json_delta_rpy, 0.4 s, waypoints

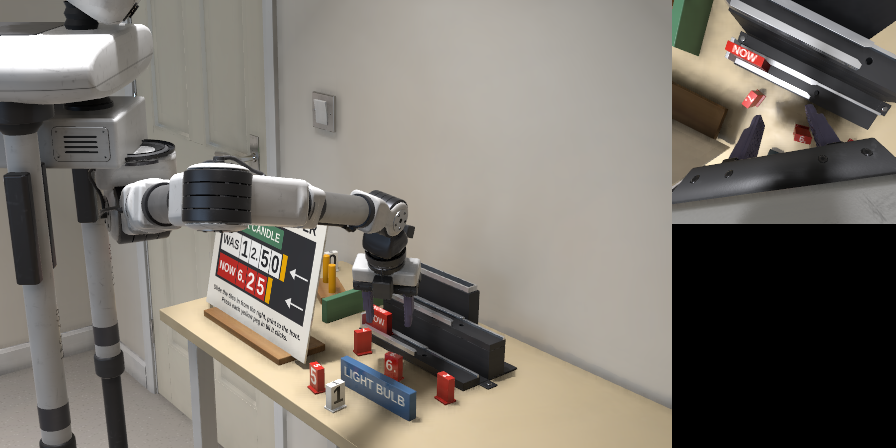R 664 36 95, 6 30 -95, 97 -22 -1, 58. Base. Camera 617 -1460 753, -3 95 -31, 100 3 0

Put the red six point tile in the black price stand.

{"arm": {"position": {"x": 6.0, "y": -50.1, "z": -15.0}, "rotation": {"roll": -7.2, "pitch": 1.5, "yaw": -23.5}}, "base": {"forward": -0.1, "left": 0.1, "turn_left": 0.0}}
